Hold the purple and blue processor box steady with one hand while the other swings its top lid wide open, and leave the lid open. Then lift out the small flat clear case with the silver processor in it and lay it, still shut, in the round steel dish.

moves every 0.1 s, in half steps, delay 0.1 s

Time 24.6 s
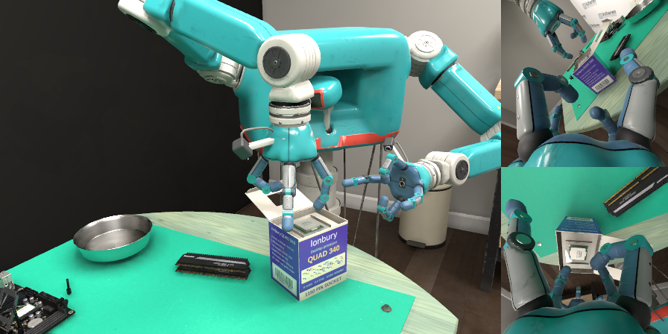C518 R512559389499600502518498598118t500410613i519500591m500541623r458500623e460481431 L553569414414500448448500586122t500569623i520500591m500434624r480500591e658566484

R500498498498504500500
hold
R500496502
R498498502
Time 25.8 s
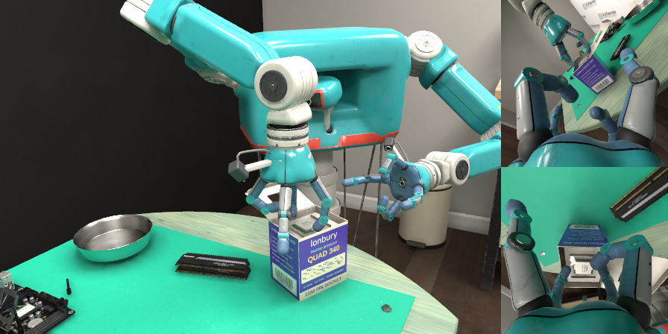C518 R511567386500600500521500598118t500410613i519500591m500541623r458500623e461484430 L553569414414500449449500586122t500569623i520500591m500434624r480500591e658566484

R500504502
R500504502
hold
hold
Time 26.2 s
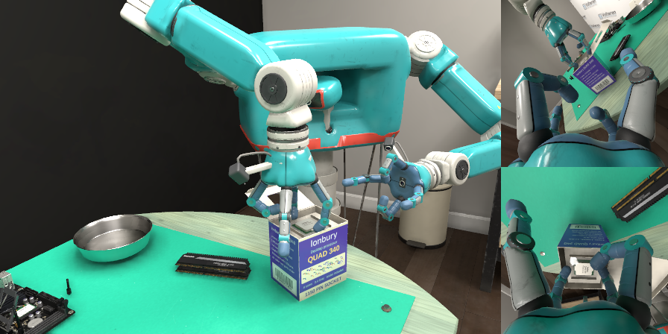C518 R512567386501600500521500598118t500410613i519500591m500541623r459500623e461485430 L553569414414500449449500586122t500569623i520500591m500434624r480500591e658566484

R498504502
Rr498500501
hold
Rr497500502
hold
Rr496500502
Rm500495500r497500501
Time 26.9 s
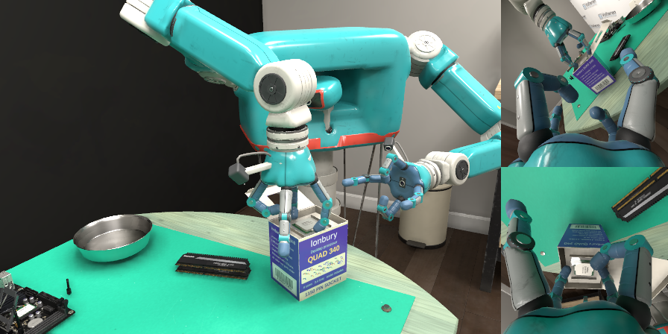C518 R511567386501600500521500598118t500410613i519500591m500541623r459500623e460485430 L553569415414500449449500586122t500569623i520500591m500434624r480500591e658566484

Rm500488501r504500500
Rr514500500
Rm500489501
Rm500486499
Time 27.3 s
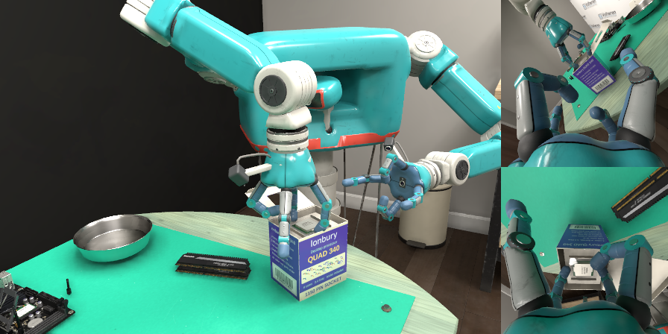C518 R511568387501600500521500598115t500410613i519500591m500538625r458500624e461485429 L553569414414500449449500586122t500569623i520500591m500434624r480500591e658566484

Rr512500499
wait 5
R498500502
R498496502
R498494500
